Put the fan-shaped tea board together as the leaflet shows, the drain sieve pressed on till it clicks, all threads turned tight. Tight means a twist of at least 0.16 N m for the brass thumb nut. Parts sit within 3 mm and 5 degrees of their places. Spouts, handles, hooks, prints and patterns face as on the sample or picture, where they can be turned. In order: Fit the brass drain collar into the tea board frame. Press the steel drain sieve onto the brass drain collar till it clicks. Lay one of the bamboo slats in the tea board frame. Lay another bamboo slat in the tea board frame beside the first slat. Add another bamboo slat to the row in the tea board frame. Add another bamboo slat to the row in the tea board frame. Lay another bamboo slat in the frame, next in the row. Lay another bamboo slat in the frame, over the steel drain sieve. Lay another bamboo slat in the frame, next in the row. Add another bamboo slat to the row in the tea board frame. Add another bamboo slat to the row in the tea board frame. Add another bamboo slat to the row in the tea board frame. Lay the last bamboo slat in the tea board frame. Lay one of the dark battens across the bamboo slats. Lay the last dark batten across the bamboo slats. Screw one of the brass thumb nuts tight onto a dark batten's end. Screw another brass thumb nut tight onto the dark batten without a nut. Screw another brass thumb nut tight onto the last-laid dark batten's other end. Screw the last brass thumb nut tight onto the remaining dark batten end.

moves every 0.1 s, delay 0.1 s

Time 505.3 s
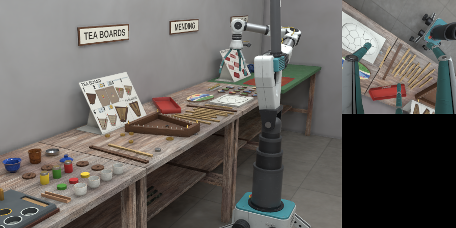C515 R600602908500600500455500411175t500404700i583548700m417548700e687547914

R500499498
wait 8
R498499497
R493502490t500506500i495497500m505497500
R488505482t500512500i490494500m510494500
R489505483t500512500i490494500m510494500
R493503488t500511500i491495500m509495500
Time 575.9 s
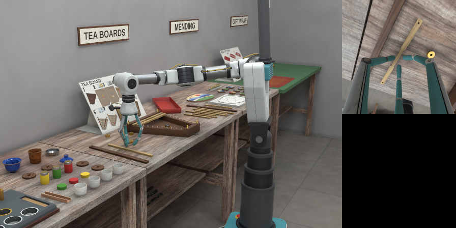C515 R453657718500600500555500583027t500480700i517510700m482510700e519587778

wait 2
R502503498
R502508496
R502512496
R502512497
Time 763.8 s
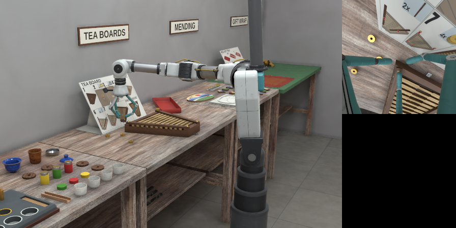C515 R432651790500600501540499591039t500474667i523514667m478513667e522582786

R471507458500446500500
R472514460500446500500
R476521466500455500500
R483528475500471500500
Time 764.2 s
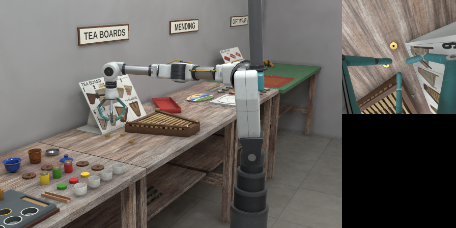C515 R422654776500600500479500598039t500474667i523514667m478513667e512581775

R491528485
R497523492
R500514496
R501507498
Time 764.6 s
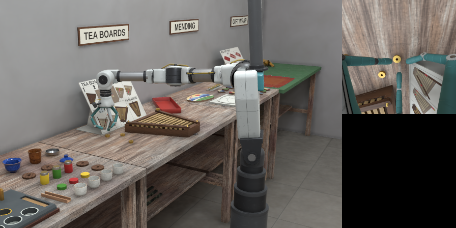C515 R417663769500600500455500589039t500474667i523514667m478513667e507585768

hold
hold
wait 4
R502498500
hold
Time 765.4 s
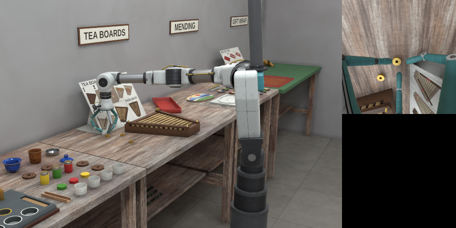C515 R417665769500600500455500589039t500474667i523514667m478513667e507586767

hold
hold
hold
R503503497
R505508495
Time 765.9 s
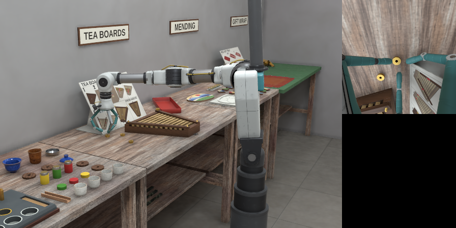C515 R417665769500600500455500589039t500474667i523514667m478513667e507586767

R505512495
R503512496
R502511497
R501509498
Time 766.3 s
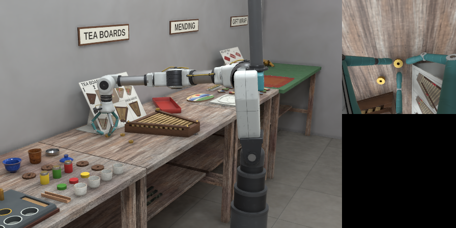C515 R418669769500600500455500589039t500474667i523514667m478513667e508588768

hold
hold
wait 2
Rt500505500i496497500m504497500
Rt500511500i491494500m509494500
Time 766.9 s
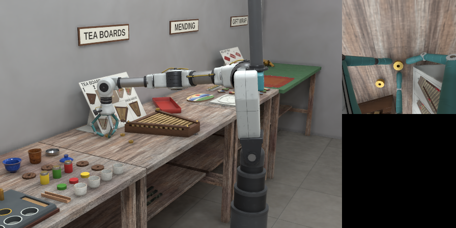C515 R418671768500600500455500589039t500474667i523514667m478513667e508589767

Rt500502499i498498499m502498499
Rt500504498i495497498m505497498
Rt500508496i491495496m509495496
Rt500510496i489494496m510494496
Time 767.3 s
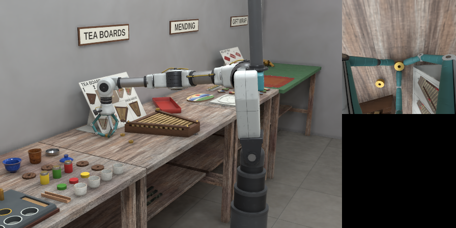C515 R418671768500600500455500589026t500480666i517510666m483509666e508589767

Rt500498501i500500501m499501501
Rt500501500i497498499m503499499
Rt500504498i493496496m506497497
Rt500507496i492496495m508496496
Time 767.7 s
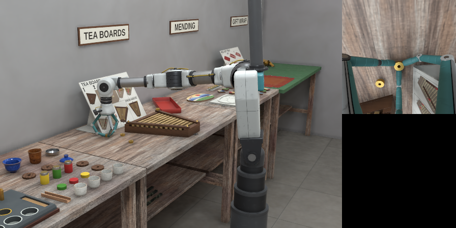C515 R418671768500600500455500589021t500483666i515508667m486508666e508589767

Rt500506497i492496496
hold
hold
R502491498
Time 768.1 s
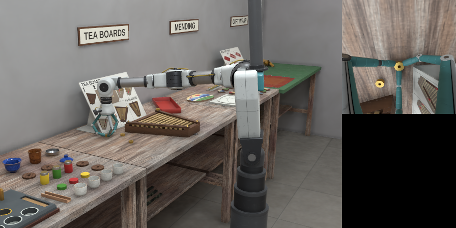C515 R418671768500600500455500589019t500484665i514508666m486508666e508589767

R502481498500499500500
R502466499500494500500
R504455501500487500500
R513451510500481500500
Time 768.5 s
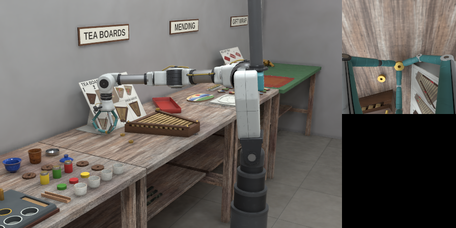C515 R418663769500600500450500587019t500484665i514508666m486508666e509585770

R524454521500478500500
R536465532500477500500
R542476538500476500500
R543487540500478499500
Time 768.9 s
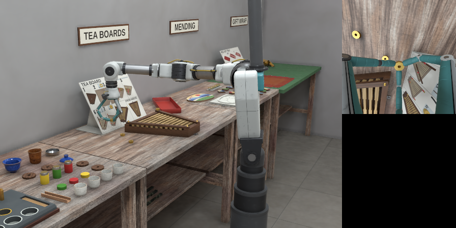C515 R426651776499600501432499573019t500484665i514508666m486508666e515581778

R541493537499481499500
R535497532499487499500
R529498526
R522498519
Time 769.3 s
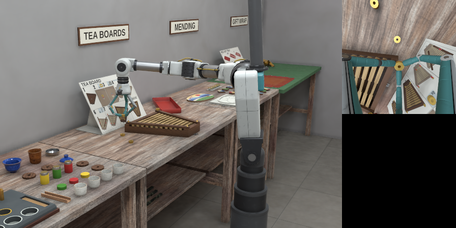C515 R440649790500600500418500557019t500484665i514508666m486508666e530580793

R515498512
R509498506
hold
hold
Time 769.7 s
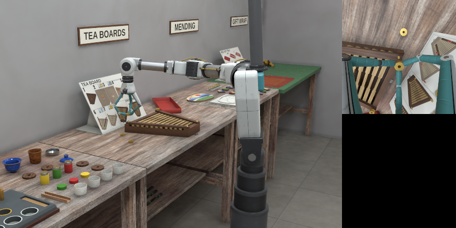C515 R443649794500600500418500557019t500484665i514508666m486508666e533581795

Rt500504499m508496496
hold
hold
hold
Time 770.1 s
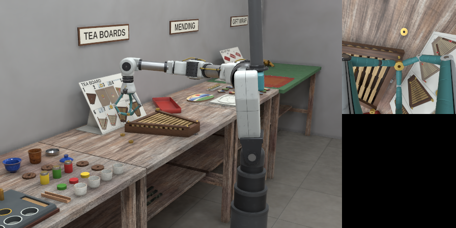C515 R443649794500600500418500557019t500484666i514508666m487508666e533581795

hold
hold
R500498499
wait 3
R501505495
R500512492
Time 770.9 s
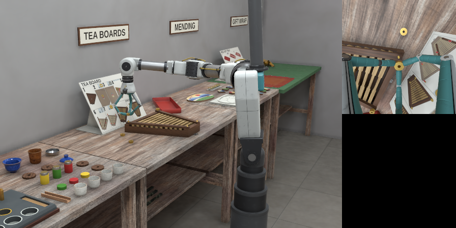C515 R443649794500600500418500557019t500484666i514508666m487508666e533580795

R501517492
R501516494
R501513496
R501509498
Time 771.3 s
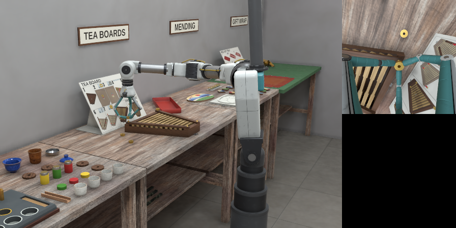C515 R443654792500600500418500557019t500484666i514508666m487508666e533583795

hold
hold
hold
R500499498500507500500
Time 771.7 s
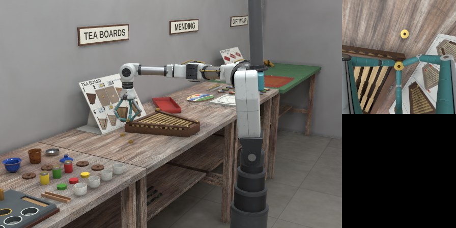C515 R443656792500600500418500557019t500484666i514508666m487507666e533584795

R500499498500516500500
R500499498500534500500
R500499498500551500500
R500499498500564500500t500506497m508497496
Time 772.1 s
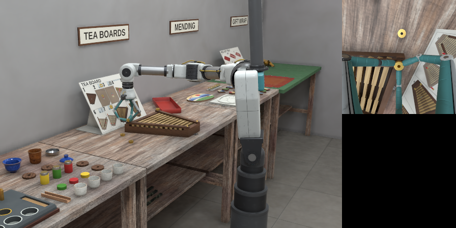C515 R443657792500600500428500570019t500484666i514508666m487507666e533584795

R500499499500569500500
R500499499500571500500
R500499499500572500500
R500499499500572499500
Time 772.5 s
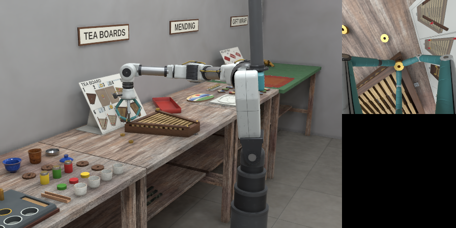C515 R443657792500600500495500600019t500484666i514508666m486508666e533585795

R500499499500572499500
R500498499500571500500
R500498500500571500500
R500498500500571500500
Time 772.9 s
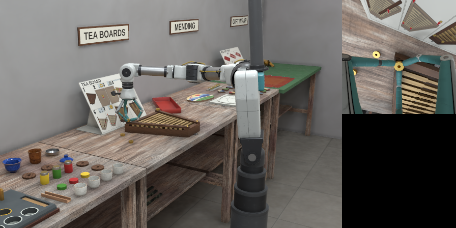C515 R443657791500600500570500571019t500484666i514508666m486508666e533585795

R500497500500572500500
R500497500500572500500
R501497500500572500500
R501497500500572500500
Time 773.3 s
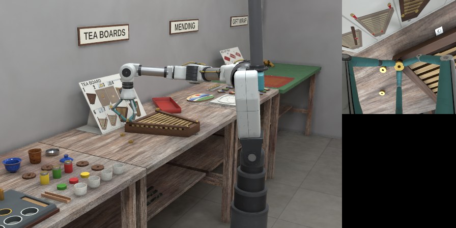C515 R443657791500600500600500498019t500484666i514508666m486508666e533586795

R501497500500572499500
R501497500500572499500
R501497500500571500500
R501497499500571500500
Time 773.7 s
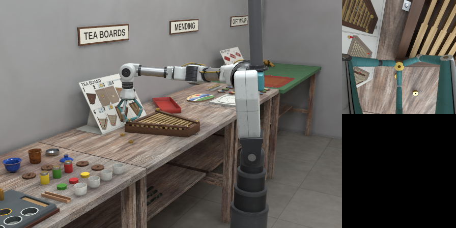C515 R443657791500600500566500425019t500484666i514508666m486508666e533587794

R502497499500571500500
R501497499500571500500
R501497499500571500500
R501497499500571500500
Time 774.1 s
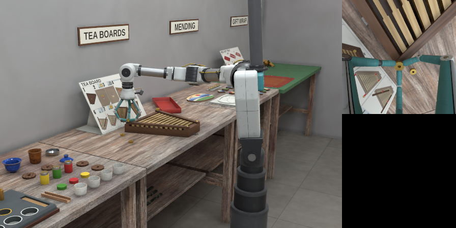C515 R443657792500600500490500401019t500484666i514508666m487509666e533588794

R501497499500571500500
R501497499500571500500
R501497498500567500500
R501497498500548500500
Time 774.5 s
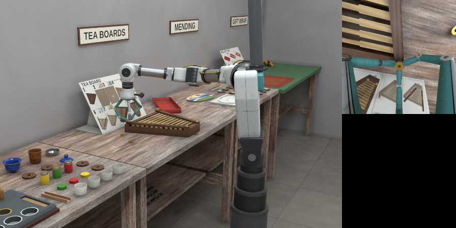C515 R443657792500600500420500440019t500484666i515508667m487508666e533589794

R501497498500527500500
hold
hold
hold
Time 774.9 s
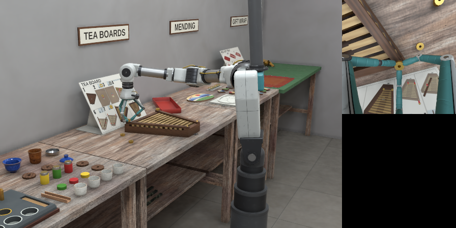C515 R443657792500600500402500478019t500484666i515508667m487508666e533590794

hold
R501497498500497500500t500502499i495498498m504498498
R501497498500492500500t500501500i499500500m501500500
R501497498500473500500t500499500i501500500m499501500
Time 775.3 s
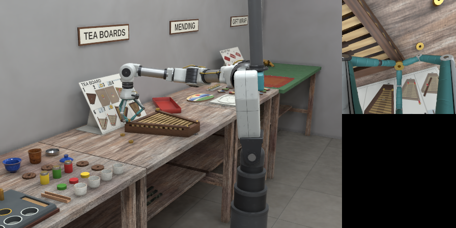C515 R443656792500600499403500477019t500484667i515508667m486508666e533590794

R501498498501453500500t500499500i502501500m499501500
R501498499501438500500t500498499i502501499m499501499
R501499499501432500500t500497499i503501499m498502499
R501499499500431500500t500496500i503502500m497502500
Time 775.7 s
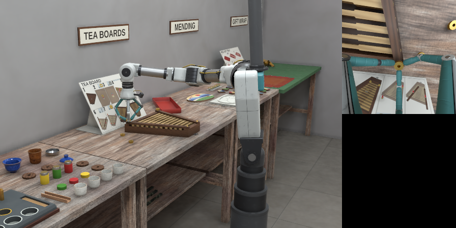C515 R443656791500600500427500431024t500482666i517510667m485509666e533589794

R501499499500430500500m497502501
R501498499500430500500t500498501m497501501
R501498499500430500500
R501499499500430500500i501500501
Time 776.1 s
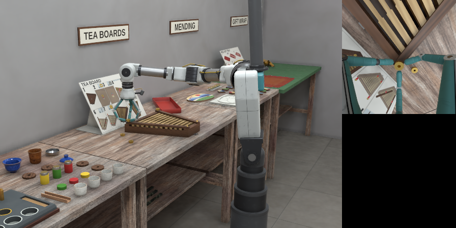C515 R443656791500600500499500400031t500478667i519511667m481511667e533588794

R501499499500429500500
R501499499500429501500t500499500
R501499499500429501500
R501499499500430500500
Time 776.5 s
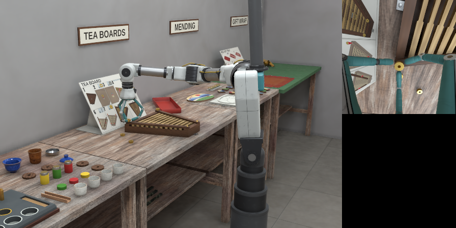C515 R443656792500600500573500431033t500477667i520511668m480511667e533587794

R501498498500430500500
R501498498500430500500
R501498499500429501500
R501499499500429501500
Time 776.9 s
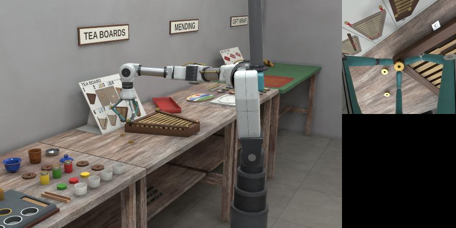C515 R443657791500600500600500505033t500477667i520511668m480511667e533586794

R501499499500429500500
R501499498500430500500
R501499498500430500500
R501499499500430500500
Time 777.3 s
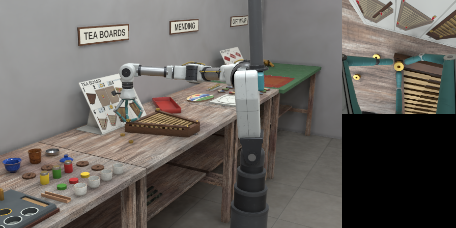C515 R443657791500600500564500577033t500477667i520511668m480511667e533586795

R501498499500429501500
R501498499500429501500
R501498499500429500500
R501499499500430500500
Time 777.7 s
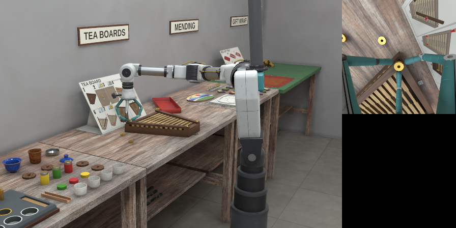C515 R443657792500600500488500599033t500477667i520511668m480511667e533585795

R500499498500430500500
R501499498500430500500
R501498499500433500500
R501498499500452500500
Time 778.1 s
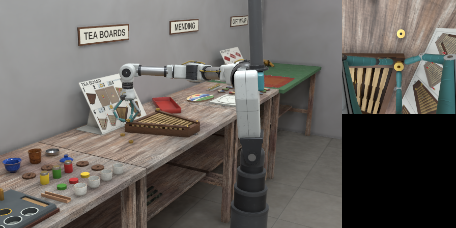C515 R443657791500600500415500552033t500477667i520511668m480511667e533584795

R501499499500474500500
hold
hold
hold
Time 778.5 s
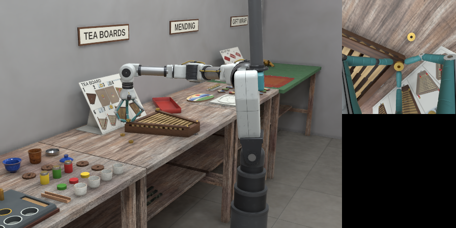C515 R443657792500600500405500531033t500477667i520511668m480511667e533584795

hold
R501498499500503500500t500505500i495498500m504498500
R501498499500510500500
R501498499500528500500t500505500i495498500m504498500
R501498499500548500500t500504500i497498500m504498500
